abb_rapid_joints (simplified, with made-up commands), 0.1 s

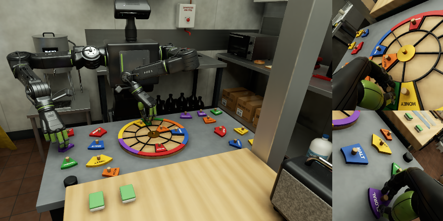R joints 49 89 -61 114 81 -42 7, 423 -380 27, 0 2 -100, 94 35 0, 18, tips 15 30 124, 24 65 125, 6 60 125, -10 40 66, -21 39 60. L joints 97 -2 -107 115 74 -110 157, 348 -4 38, 4 5 -100, -75 -66 -6, 5, tips 14 -35 125, 24 -55 125, 6 -55 125, -10 -43 56, -22 -42 51. Torso joints 388. Base. Camera 1225 -246 522, -84 32 -43, 34 94 3
T_ROB_R: MoveAbsJ [49.5,89.4,-61.5,114.3,81.3,-42.3,6.8], v10, fine, tool0;
T_ROB_R: g_MoveTo 17.7;
T_ROB_R: Set_thumb [15.0,30.1,124.0];
T_ROB_R: Set_index [23.9,65.2,125.3];
T_ROB_R: Set_middle [5.9,60.4,125.3];
T_ROB_R: Set_ring [-9.8,40.2,66.3];
T_ROB_R: Set_little [-21.3,38.9,59.6];
T_ROB_L: MoveAbsJ [97.0,-1.7,-106.6,115.1,74.2,-109.5,157.3], v10, fine, tool0;
T_ROB_L: g_MoveTo 4.8;
T_ROB_L: Set_thumb [14.3,-35.3,124.5];
T_ROB_L: Set_index [23.6,-55.3,125.5];
T_ROB_L: Set_middle [5.9,-54.8,125.4];
T_ROB_L: Set_ring [-10.5,-43.1,55.8];
T_ROB_L: Set_little [-22.2,-42.2,50.7];
Set_torso [387.7];
Set_base [0.0,0.0,0.0];

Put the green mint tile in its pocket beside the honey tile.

T_ROB_R: MoveAbsJ [49.0,90.2,-61.8,114.7,80.6,-38.8,6.9], v40, fine, tool0;
T_ROB_R: Set_thumb [14.9,28.3,123.9];
T_ROB_R: Set_index [23.5,65.6,124.8];
T_ROB_R: Set_middle [5.9,56.3,125.2];
T_ROB_R: Set_ring [-9.8,40.3,66.4];
T_ROB_R: Set_little [-21.4,39.0,60.1];
T_ROB_L: MoveAbsJ [96.9,-1.6,-106.3,115.2,74.3,-110.0,157.2], v20, fine, tool0;
T_ROB_L: g_MoveTo 12.5;
T_ROB_L: Set_thumb [14.3,-30.3,124.5];
T_ROB_L: Set_index [23.6,-60.3,125.5];
T_ROB_L: Set_middle [5.9,-59.8,125.4];
T_ROB_L: Set_ring [-10.2,-42.8,55.9];
T_ROB_L: Set_little [-21.7,-41.7,50.7];
Set_base [0.0,-0.1,0.0];
